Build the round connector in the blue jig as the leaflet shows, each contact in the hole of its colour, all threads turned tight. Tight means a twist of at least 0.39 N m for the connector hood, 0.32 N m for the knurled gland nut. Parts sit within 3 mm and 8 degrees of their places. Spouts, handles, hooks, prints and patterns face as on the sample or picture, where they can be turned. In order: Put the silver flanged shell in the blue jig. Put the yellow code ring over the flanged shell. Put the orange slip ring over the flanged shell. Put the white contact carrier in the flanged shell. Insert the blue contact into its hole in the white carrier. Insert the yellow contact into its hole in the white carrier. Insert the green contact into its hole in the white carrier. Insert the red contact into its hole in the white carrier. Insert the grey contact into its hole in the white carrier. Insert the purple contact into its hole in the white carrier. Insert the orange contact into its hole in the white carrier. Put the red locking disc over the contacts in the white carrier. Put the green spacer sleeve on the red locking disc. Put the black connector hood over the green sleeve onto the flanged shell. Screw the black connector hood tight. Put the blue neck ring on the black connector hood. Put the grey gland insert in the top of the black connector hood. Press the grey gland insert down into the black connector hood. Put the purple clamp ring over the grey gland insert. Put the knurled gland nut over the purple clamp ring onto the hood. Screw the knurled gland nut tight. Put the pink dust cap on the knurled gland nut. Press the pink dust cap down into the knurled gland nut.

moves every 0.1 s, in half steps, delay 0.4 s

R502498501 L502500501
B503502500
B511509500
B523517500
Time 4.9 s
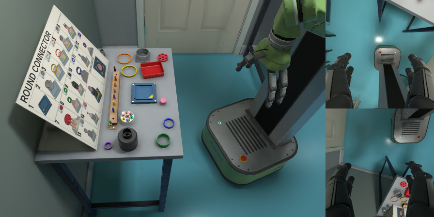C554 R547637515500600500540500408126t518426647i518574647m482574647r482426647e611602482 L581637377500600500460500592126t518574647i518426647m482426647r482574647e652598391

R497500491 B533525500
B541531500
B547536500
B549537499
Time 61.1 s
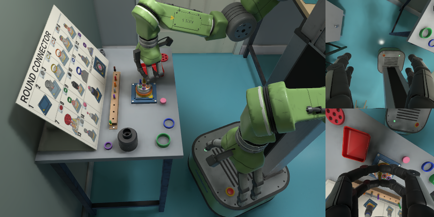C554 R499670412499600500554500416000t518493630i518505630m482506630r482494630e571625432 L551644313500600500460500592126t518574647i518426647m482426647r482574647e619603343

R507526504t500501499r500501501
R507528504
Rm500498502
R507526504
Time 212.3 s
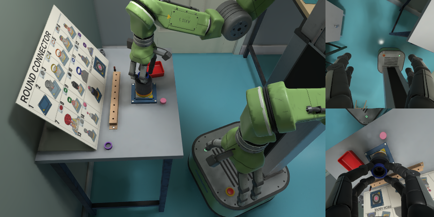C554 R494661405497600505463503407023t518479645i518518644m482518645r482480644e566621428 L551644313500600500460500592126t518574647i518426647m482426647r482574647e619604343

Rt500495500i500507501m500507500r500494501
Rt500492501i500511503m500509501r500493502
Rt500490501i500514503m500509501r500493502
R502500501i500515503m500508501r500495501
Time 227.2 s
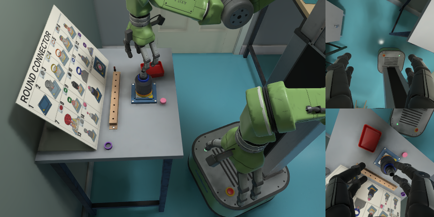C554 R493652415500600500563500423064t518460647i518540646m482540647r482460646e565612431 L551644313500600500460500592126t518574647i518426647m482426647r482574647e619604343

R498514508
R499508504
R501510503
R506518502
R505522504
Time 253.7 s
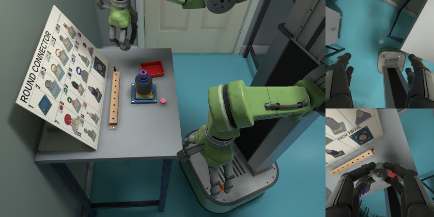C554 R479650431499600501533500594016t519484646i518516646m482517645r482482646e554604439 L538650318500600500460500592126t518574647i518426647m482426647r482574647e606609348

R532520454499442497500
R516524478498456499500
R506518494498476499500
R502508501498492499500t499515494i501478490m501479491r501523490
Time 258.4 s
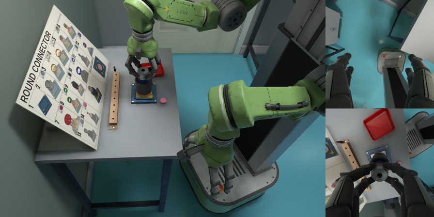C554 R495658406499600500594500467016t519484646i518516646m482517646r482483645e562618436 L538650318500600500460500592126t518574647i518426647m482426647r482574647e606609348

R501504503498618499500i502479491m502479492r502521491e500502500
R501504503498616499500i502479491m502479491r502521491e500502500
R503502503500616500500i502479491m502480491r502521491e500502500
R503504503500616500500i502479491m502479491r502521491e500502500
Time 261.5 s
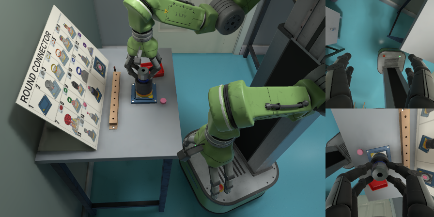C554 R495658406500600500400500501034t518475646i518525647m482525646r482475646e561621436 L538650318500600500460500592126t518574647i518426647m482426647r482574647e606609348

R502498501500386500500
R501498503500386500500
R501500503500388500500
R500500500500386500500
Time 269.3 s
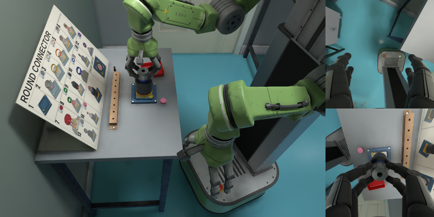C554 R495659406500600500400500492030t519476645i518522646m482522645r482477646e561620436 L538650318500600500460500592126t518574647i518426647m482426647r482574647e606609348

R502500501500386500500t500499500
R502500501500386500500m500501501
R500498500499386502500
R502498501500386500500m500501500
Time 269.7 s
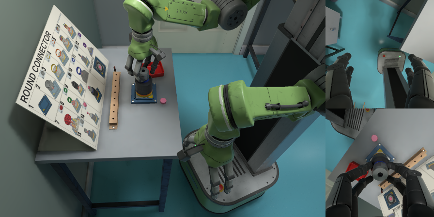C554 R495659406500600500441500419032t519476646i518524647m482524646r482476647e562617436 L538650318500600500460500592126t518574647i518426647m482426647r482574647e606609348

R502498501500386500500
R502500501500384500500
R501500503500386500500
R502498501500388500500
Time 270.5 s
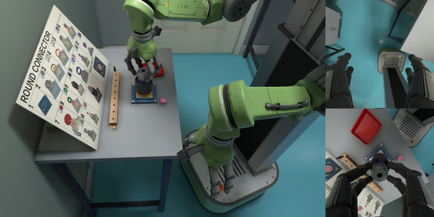C554 R495659406500600500588500453034t519475646i518525647m482525646r482475646e564609437 L538650318500600500460500592126t518574647i518426647m482426647r482574647e606609348

R502498501500386500500e500500500 Le500498500
R502498501500386500500e500502500
R500498500500386500500e500500500
R502500501500386500500e500504500 Le500498500
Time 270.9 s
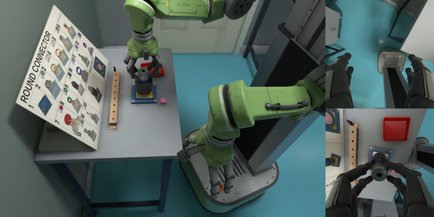C554 R495659406500600500593500536034t519475646i518525647m482525646r482475646e564608437 L538650318500600500460500592126t518574647i518426647m482426647r482574647e606609348

R502500501500386500500
R502500501500390500500
R502498501500416500500
R502498501500448500500
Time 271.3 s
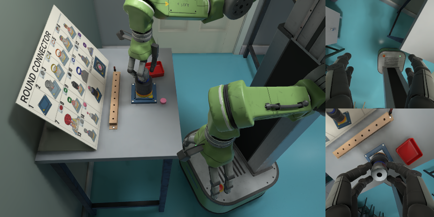C554 R495658406500600500535500594034t519475646i518525647m482525646r482475646e564607437 L538650318500600500460500592126t518574647i518426647m482426647r482574647e606609348

R502498501499474502500
hold
hold
hold
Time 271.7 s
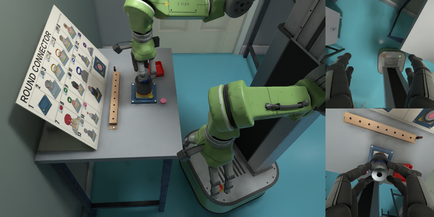C554 R495659406500600500461500592034t519475646i518525647m482525646r482475646e564606437 L538650318500600500460500592126t518574647i518426647m482426647r482574647e606609348

R501500503500504500500t500504500i500495500m500496500r500505500
R501502503500506500500
R502502501500514500500t500504500i500494500m500496500
R502500501500526500500t500504500i500494500m500496500r500505500
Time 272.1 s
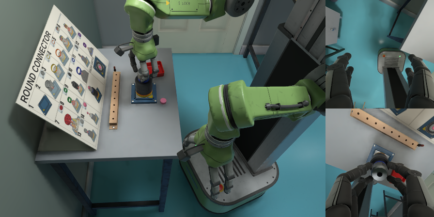C554 R495658406500600500450500587034t519475646i518525647m482525646r482475646e565605437 L538650318500600500460500592126t518574647i518426647m482426647r482574647e606609348

R502498501500544500500t500499500i500494500m500496500r500505500
R502500501500562500500i500500499m500496500r500499500
R502500501500586500500i500500499m500496500r500499500
R502500501500606500500t500503499i500493498m500497499r500505498
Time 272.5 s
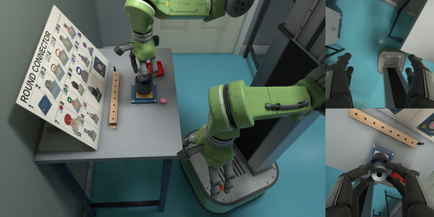C554 R495659406500600500455500589026t519478646i518520647m482521646r482480646e565606437 L538650318500600500460500592126t518574647i518426647m482426647r482574647e606609348

R502500501500616500500t500510497i500484495m500488496r500515495
R502498501499620502500t500516495i500476491m500481492r500523491
R500498500499620502500t500516494i500475489m500479490r500525489
R500498500500620500500r500524490
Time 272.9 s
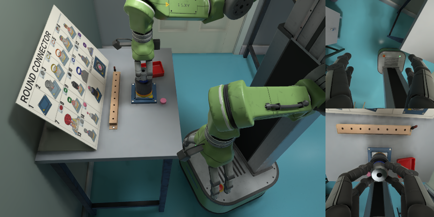C554 R495659406500600500500500600026t518478647i518519647m482518647r482480647e564608437 L538650318500600500460500592126t518574647i518426647m482426647r482574647e606609348

R502498501500620500500m500480491
R502498501500618500500
R502498501500618500500
R502498501500620500500
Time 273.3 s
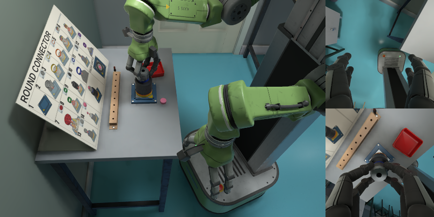C554 R495659406499600500577500564020t519481646i518516646m482515646r482482646e564613437 L538650318500600500460500592126t518574647i518426647m482426647r482574647e606609348

R502500501500620500500e498508499
R501500503500618500500
R501498503500618500500e500500500
R502500501500618500500e500496500 Le496504499
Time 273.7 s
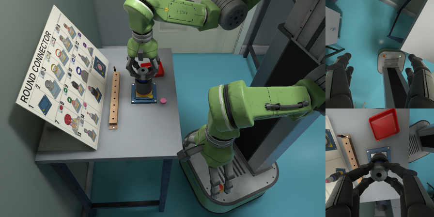C554 R495659406500600500598500481019t519481646i518516646m482515645r482483646e562618436 L538650318500600500460500592126t518574647i518426647m482426647r482574647e606609348

R502500501500618500500e502496501
R502500501500620500500
R503500503500620500500e498504499
R501498503500620500500e500498500
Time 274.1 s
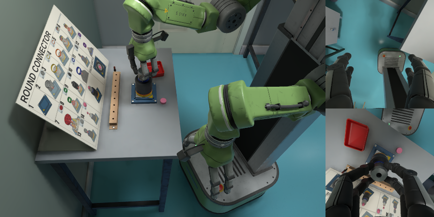C554 R495659406500600500547500412019t519481646i518516646m482515645r482483646e562619436 L538650318500600500460500592126t518574647i518426647m482426647r482574647e606608348

R501498503500620500500e500500500
R502500501499618502500e498502499
R502498501499618502500e500500500
R504498501500620500500m500481492
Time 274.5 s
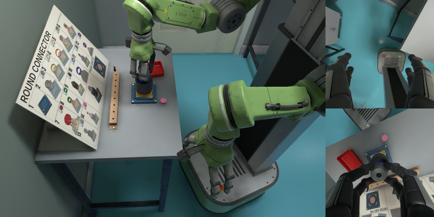C554 R495659406500600500461500408019t519481646i518516646m482515645r482483646e562620436 L538650318500600500460500592126t518574647i518426647m482426647r482574647e606609348

R502498501500620500500
R502498501500616500500
R502498501500590500500
R502498501500562500500
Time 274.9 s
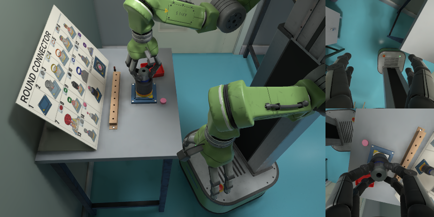C554 R495659406500600500404500472019t519481646i518516646m482515645r482483646e562620436 L538650318500600500460500592126t518574647i518426647m482426647r482574647e606609348

R502498501500532500500
hold
hold
Rt499511496i501481492m501486494r501518493
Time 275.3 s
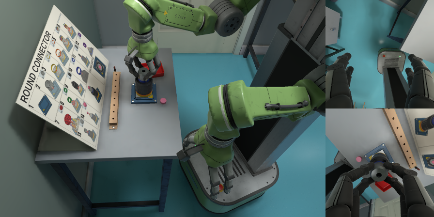C554 R495659406500600500414500550019t519481646i518516646m482515646r482483646e561623436 L538650318500600500460500592126t518574647i518426647m482426647r482574647e606609348

R502496501t500504499i500493498m500495498r500506498
Rt500499500i500501500m500501500r500499500
R502496501500494500500t500499500i500501500m500501500r500499500
R502496501500476500500t500498500i500501500m500501500r500499500
R502498501500454500500t500498500i500501500m500502500r500498500
R504498499500426500500t500496500i500503500m500504500r500497500
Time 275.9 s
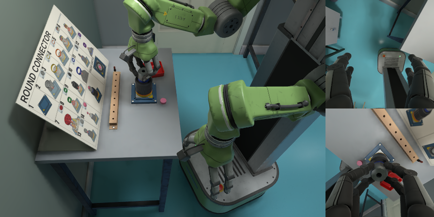C554 R495659406500600500422500562020t519481646i518517646m482516646r482482646e560624436 L538650318500600500460500592126t518574647i518426647m482426647r482574647e606609348

R502500501500400500500i500503499
R502500501500388500500t500499500m500503500
R502498501500386500500t500502500
R502498501500386500500t500501500i500503500m500502500r500498500
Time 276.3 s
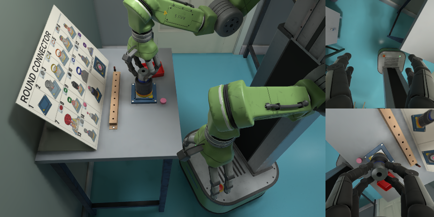C554 R495659406500600500412500547026t519478646i518520647m482518646r482480647e561623436 L538650318500600500460500592126t518574647i518426647m482426647r482574647e606609348

R502500501500386500500m500502500
R502500501500386500500t499499500m500502500
R502498501500386500500
R502498501500386500500t499499500m500501500
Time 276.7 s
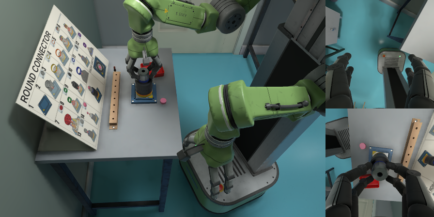C554 R495659406500600500405500470030t519476646i518522646m482522646r482477647e562620436 L538650318500600500460500592126t518574647i518426647m482426647r482574647e606609348

R502498501500386500500
R502500501500386500500
R502500501500386500500
R502498501500386500500
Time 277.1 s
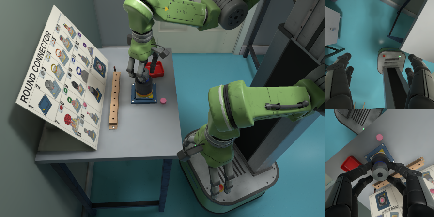C554 R495659406500600500460500409033t519476646i518525646m482524646r482476647e563616437 L538650318500600500460500592126t518574647i518426647m482426647r482574647e606609348

R502498501499386502500
R502498501499386502500
R502500501500386500500
R501500503500386500500
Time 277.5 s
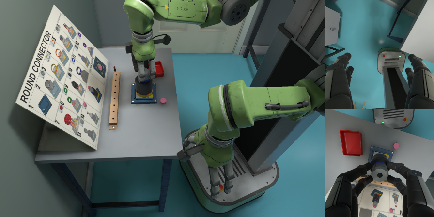C554 R495659406500600500543500410033t518476646i518525646m482524646r482476647e563612437 L538650318500600500460500592126t518574647i518426647m482426647r482574647e606609348

R501500503500386500500e500494500
R502498501500386500500e498502499
R502498501500386500500
R500498500499386502500e500500500
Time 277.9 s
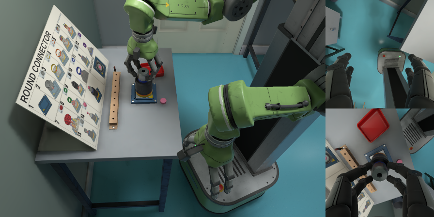C554 R495659406500600500596500472033t518476646i518525646m482524646r482476647e564609437 L538650318500600500460500592126t518574647i518426647m482426647r482574647e606609348

R502498501499386502500e500502500
R502498501500386500500e500502500
R502498501500386500500e498500499
R502500501500386500500e500500500
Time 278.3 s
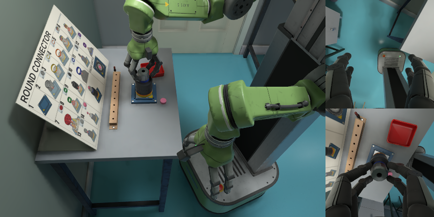C554 R495659406500600500584500554033t518476646i518525646m482524646r482476647e564607437 L538650318500600500460500592126t518574647i518426647m482426647r482574647e606609348

R502500501500390500500e500504500
R502500501500416500500
R501500503500448500500
R501498503500474500500
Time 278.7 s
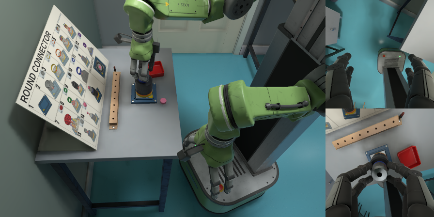C554 R495659406500600500514500599033t518476646i518525646m482524646r482476647e564608437 L538650318500600500460500592126t518574647i518426647m482426647r482574647e606609348

R502498501
hold
hold
R502500501500504500500t500502500i500498500m500498500r500503499
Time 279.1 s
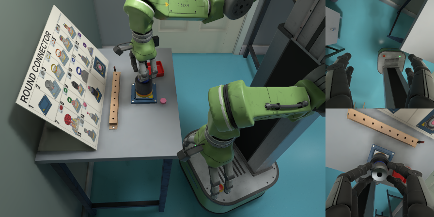C554 R495659406500600500454500589033t518476646i518525646m482524646r482476647e564607437 L538650318500600500460500592126t518574647i518426647m482426647r482574647e605609348

R502502501500506500500t500504500i500496500m500496500r500506499
R502500501499514502500t500504500i500496500r500505500
R500498500499524502500t500504500i500496500m500496500r500504500
R502500501500540500500t500504500i500496500m500496500r500504500
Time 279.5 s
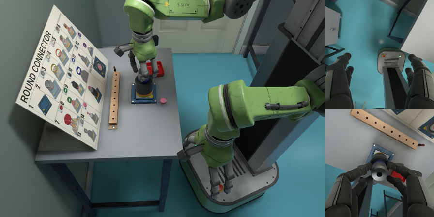C554 R495659406500600500450500587033t518476646i518525646m482524646r482476647e564607437 L538650318500600500460500592126t518574647i518426647m482426647r482574647e606609348

R502500501500558500500t500505500i500496500r500501500
R501500503500582500500t501500500i500499500m500501500
R501500503500602500500t500506497i500491497m500492497r500509497
R501500503500610500500t500512495i500483493m500484494r500518493
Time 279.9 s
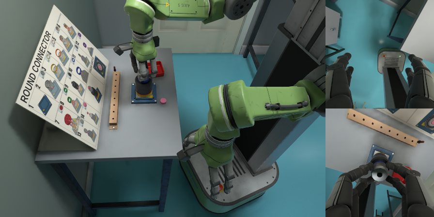C554 R495659406500600500460500592026t518479646i518521646m482520646r482480646e564608437 L538650318500600500460500592126t518574647i518426647m482426647r482574647e605609348

R502500501500612500500t500517493i500478491m500478491r500523490
R502500501500612500500t500515494
R502500501500614500500
R502500501500614500500
